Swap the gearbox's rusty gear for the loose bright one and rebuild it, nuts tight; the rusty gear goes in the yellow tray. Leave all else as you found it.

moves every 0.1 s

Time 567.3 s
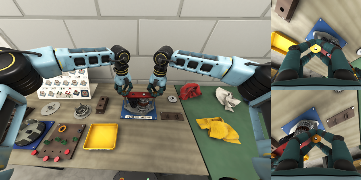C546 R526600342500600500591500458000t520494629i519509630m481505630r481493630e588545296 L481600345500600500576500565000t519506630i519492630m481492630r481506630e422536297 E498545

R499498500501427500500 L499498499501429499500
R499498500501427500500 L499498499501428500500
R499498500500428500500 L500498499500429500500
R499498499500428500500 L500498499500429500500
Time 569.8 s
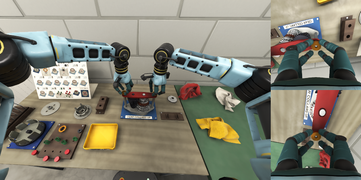C546 R526598342500600500490500599015t518484631i519515631m481515631r481485631e588547297 L481597345500600500407500536015t519516631i519485631m481485631r481515631e427525294 E498545

R500502500500570500500 L499502499500569500500i500499500
R500502498500570500500m500499500 L499502499500569501500t500499500e496512505
R500502498501571500500 L499502498500570501500
R500502498501571500500e498494500 L500502498500570500500
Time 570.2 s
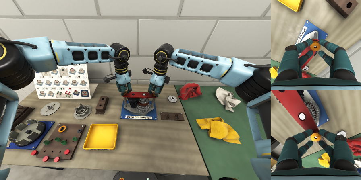C546 R526598342500600500565500576015t519485631i519516631m481515632r481484631e588546296 L481598345500600500461500592015t519516631i519484631m481485631r481515631e424529295 E498545

R500502499500571500500 L500502498500570500500
R500502499500570500500 L499503499500569500500
R499502499500570500500 L499503499500569500500
R499502499500570500500 L500502499500569500500
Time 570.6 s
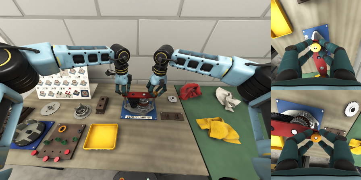C546 R526599342500600500600500505015t519485631i519516631m481515631r481484631e588545296 L481599345500600500539500592015t519515631i519484631m481485631r481515631e422533296 E498545

R500502498500571500500 L500501499500570500500e498510503
R500501498500571500500 L500501499500570500500
R500500499500571500500e499495499 L499500498500569500500
R499499499500570500500 L499500499500569500500
